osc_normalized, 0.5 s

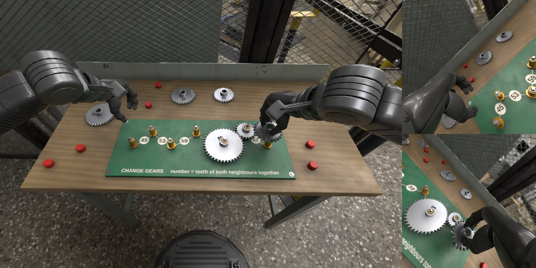R 402 -186 100, 0 0 -100, 98 22 0, 19, tips 15 29 124, 24 63 126, 6 64 125, -10 42 56, -22 42 51. L 465 214 88, 1 -2 -100, -98 21 -1, 36, tips 15 -22 124, 24 -72 125, 7 -72 125, -10 -40 66, -21 -39 59. Base. Head 0 50. Camera 99 -1 483, 59 0 -81, 0 -100 0

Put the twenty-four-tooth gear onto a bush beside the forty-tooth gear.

[0.157, 0.692, -0.005, -0.007, 0.003, 0.187, 0.90, 0.000, 0.000, 0.000, 0.000, 0.000, 0.000, 0.000, 0.000, 0.000, 0.000, 0.000, 0.000, 0.000, 0.000, 0.000, 0.270, 0.523, -0.004, 0.015, 0.011, 0.119, 0.26, 0.000, 0.000, 0.000, 0.000, 0.000, 0.000, 0.000, 0.000, 0.000, 0.000, 0.000, 0.000, 0.000, 0.000, 0.000, 0.000, 0.000, 0.000, 0.000, 0.000]
